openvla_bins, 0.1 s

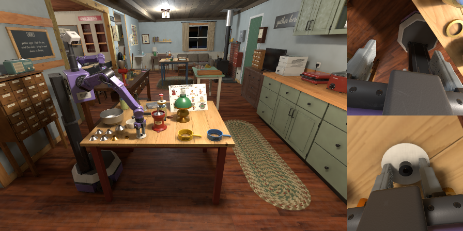R -269 157 1336, 2 91 42, -53 37 -76, 46. L -778 -431 1812, 2 90 43, 61 33 -72, 94. Base. Camera 730, -2 -90 -43

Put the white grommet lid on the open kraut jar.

128 128 128 128 128 128 49 128 128 128 128 128 128 255 128 128 128
